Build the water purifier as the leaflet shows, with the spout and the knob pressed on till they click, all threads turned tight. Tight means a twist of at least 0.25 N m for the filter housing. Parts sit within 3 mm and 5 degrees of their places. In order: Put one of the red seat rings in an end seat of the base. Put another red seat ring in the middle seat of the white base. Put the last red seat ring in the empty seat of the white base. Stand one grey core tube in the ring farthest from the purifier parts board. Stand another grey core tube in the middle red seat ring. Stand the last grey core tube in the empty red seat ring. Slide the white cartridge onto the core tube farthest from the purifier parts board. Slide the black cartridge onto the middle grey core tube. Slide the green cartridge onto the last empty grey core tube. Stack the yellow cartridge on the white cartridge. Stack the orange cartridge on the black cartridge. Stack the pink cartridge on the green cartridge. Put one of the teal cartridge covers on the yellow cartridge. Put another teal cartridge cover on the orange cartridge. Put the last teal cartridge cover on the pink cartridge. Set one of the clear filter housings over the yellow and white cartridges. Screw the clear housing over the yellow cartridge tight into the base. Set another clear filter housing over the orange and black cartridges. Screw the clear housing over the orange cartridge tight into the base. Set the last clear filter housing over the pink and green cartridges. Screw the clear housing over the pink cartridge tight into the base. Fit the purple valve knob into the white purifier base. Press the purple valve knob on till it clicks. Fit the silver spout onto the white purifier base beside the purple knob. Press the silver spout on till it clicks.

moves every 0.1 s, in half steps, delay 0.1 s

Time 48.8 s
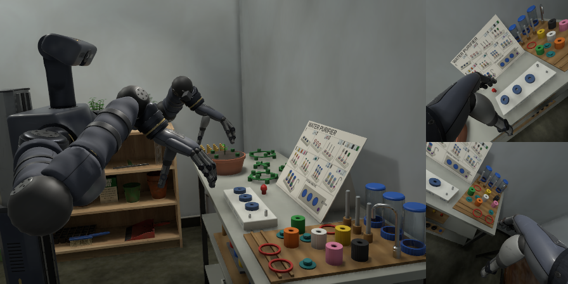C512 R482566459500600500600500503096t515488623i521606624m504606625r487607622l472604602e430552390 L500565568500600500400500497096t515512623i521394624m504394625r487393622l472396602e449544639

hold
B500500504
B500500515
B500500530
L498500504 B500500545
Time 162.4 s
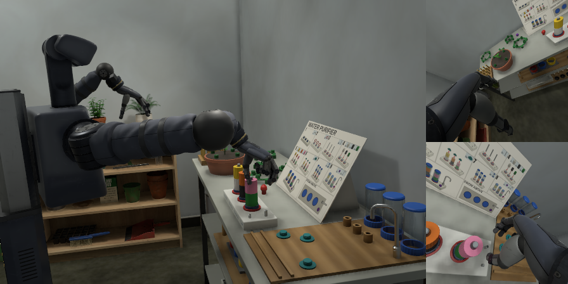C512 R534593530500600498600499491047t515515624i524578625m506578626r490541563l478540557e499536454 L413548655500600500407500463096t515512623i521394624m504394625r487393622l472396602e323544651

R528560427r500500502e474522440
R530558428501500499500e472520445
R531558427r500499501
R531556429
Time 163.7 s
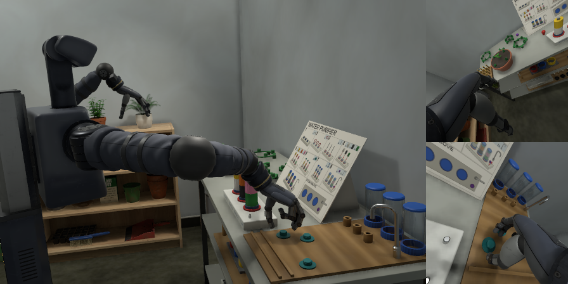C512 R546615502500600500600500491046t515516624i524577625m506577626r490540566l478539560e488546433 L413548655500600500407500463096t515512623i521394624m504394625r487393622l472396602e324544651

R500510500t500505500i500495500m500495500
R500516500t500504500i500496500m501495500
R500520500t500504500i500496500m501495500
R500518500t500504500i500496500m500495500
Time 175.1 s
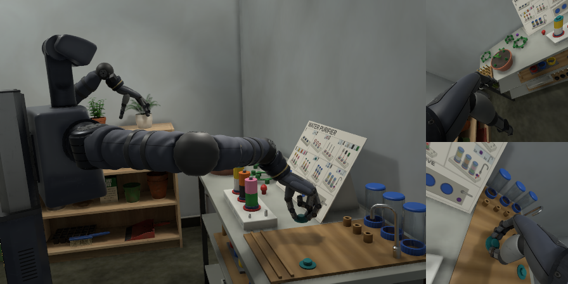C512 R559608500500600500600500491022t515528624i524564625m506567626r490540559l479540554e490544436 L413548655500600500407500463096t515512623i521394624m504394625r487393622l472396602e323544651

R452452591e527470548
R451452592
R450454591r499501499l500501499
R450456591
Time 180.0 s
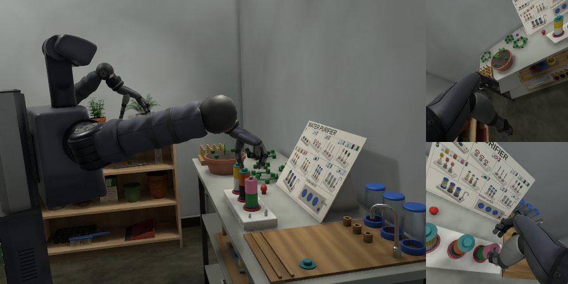C512 R528583550500600499600500491041t515519624i524575625m506575625r490540566l479539560e502530469 L413549655500600500407500463096t515512623i521394624m504394625r487393622l472396602e323544651

R527536401
R527536401
R527536401e464524414
R527536401e458520417
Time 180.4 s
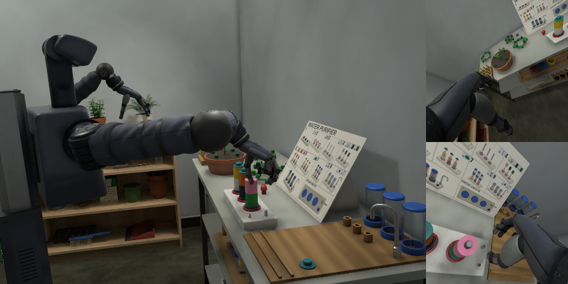C512 R535591527500600499600500491041t515519624i524575625m506575625r490540566l479539560e497536449 L413548655500600500407500463096t515512623i521394624m504394625r487393622l472396602e323544651

R527536404
R527536404
R525536402
R527536401501502499500
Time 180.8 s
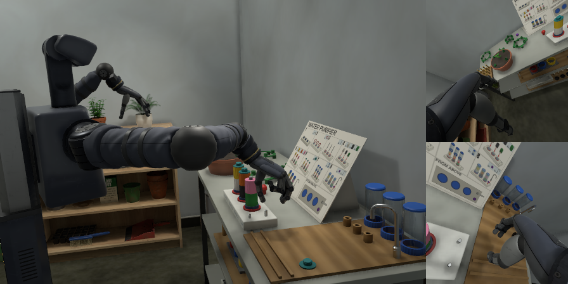C512 R541598506500600499600500491041t515519624i524575625m506575625r490540566l479539560e488542432 L413548655500600500407500463096t515512623i521394624m504394625r487393622l472396602e323544651

R527536401
R527536401500500500500
R528536402
R528536402
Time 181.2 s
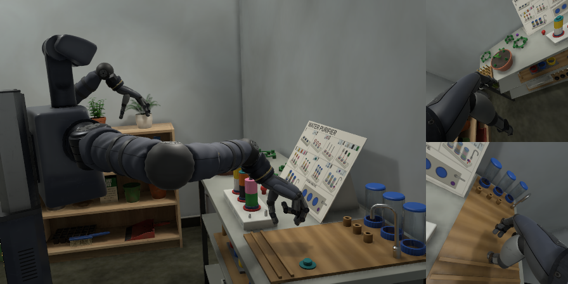C512 R546605487500600500600500491041t515519624i524575625m506575625r490540566l479539560e476546420 L413548655500600500407500463096t515512623i521394624m504394625r487393622l472396602e323544651

R525536405
R522530416
R518524433
R511512464501500499500
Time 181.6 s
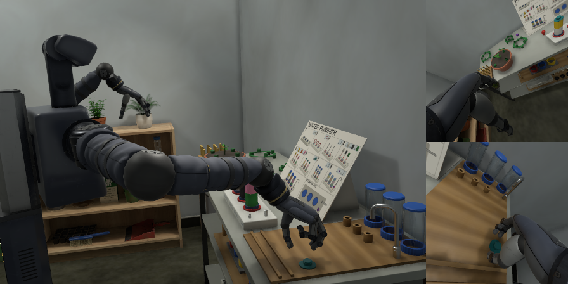C512 R552614465500600499600500491041t515519624i524575625m506575625r490540566l479539560e468548414 L413548655500600500407500463096t515512623i521394624m504394625r487393622l472396602e323544651

R503504489
hold
hold
hold
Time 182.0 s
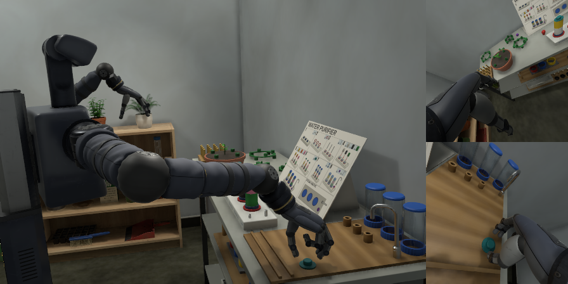C512 R553615460500600500600500491041t515519624i524575625m506575625r490540566l479539560e467549413 L413548655500600500407500463096t515512623i521394624m504394625r487393622l472396602e323544651

R500510500t500504500i500496500m500495500
R500520500t500505500i500495500
R500524500i500495500m500495500
R500520500t500504500i500495500m500495500
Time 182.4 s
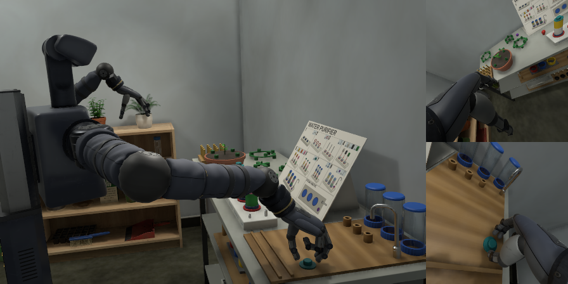C512 R553618460500600500600500491034t515522624i524571625m506571625r490540566l479539560e467549413 L413548655500600500407500463096t515512623i521394624m504394625r487393622l472396602e323544651

R500514500t500503500i500495500m500495500
R499508501t500503500i500495500m500495500
R499504501t500504500i500495500m500500499
Ri500495500m500501500
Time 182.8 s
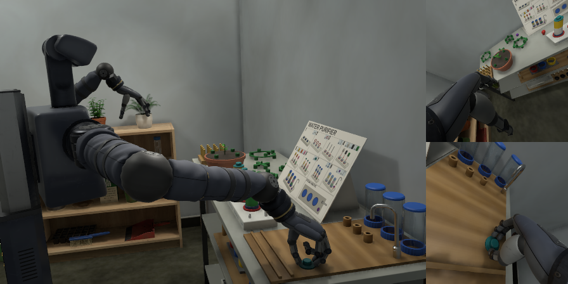C512 R553620460501600500600499491025t515525624i524565625m506566626r490540566l479539560e468549414 L413548655500600500407500463096t515512623i521394624m504394625r487393622l472396602e323544651

Rt500504500i500495500
Rt500504500i500499500
Rt500501500i499498499m500499500
Rt501505499i499496499m500497499r500500499l500500499
R500500500t501509497i499493498m500495498r500500497l500500497
R500492500t501511497i499492498m500494498l501500497
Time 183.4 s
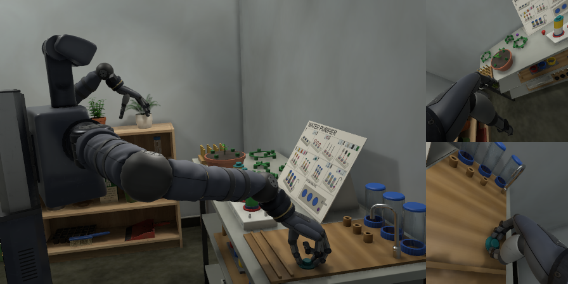C512 R553620460501600500600499491023t515528624i524563626m506567625r490540566l479539559e468549414 L413548655500600500407500463096t515512623i521394624m504394625r487393622l472396602e323544651

R499472501r500500497
R497452508r500500497l501501498
R493442525l501500498
R486444545r500500497l500500498
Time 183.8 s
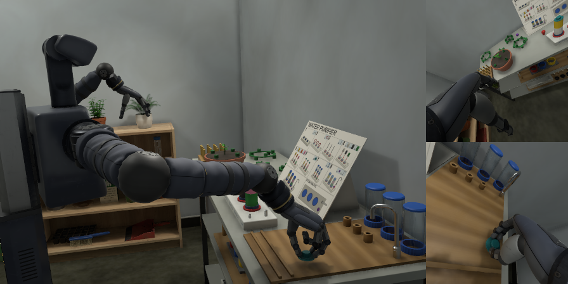C512 R553614462501600500600499491022t513528624i524562626m506567625r490540562l479540556e467549413 L413548655500600500407500463096t515512623i521394624m504394625r487393622l472396602e323544651

R481452568r500500497l500500498
R474462585
R472466595r499501497l500501498
R471468596e546482537 Le500500500
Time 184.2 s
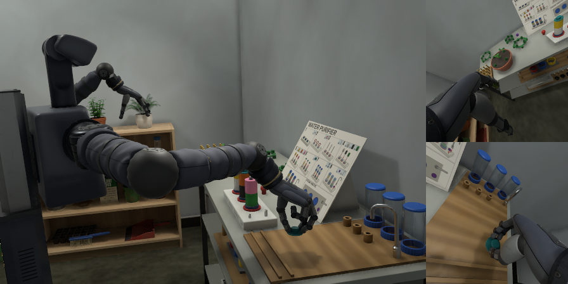C512 R548604477501600500600499491022t513528624i524562626m506567625r491540559l479540553e470548416 L413548655500600500407500463096t515512623i521394624m504394625r487393622l472396602e323544651

R471468596
R472466595r500501499l500501499
R469470595
R471468596
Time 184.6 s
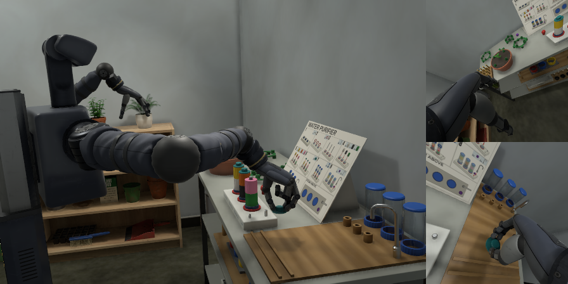C512 R543598495501600500600499491022t513528624i524562626m506567625r490541557l478541552e481544424 L413548655500600500407500463096t515512623i521394624m504394625r487393622l472396602e323544651

R471468596r500501499
R471468596
R472468595e545470578
R472470595e541466582
